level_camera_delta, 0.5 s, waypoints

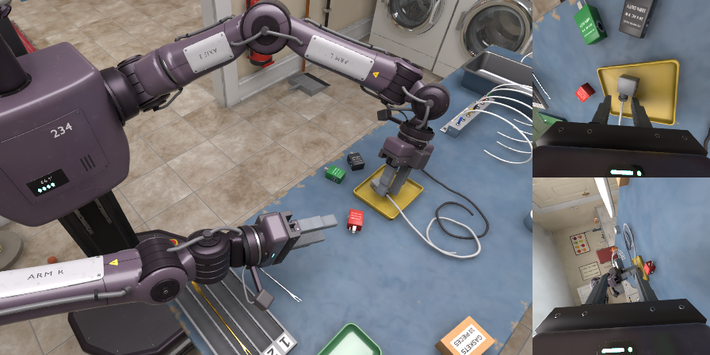R 90 523 342, 91 21 36, -26 96 10, 48. L 264 610 504, -27 90 -34, 83 39 39, 35. Camera 642, -1 75 67, 100 2 0

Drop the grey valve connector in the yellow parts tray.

L497456512500500500500
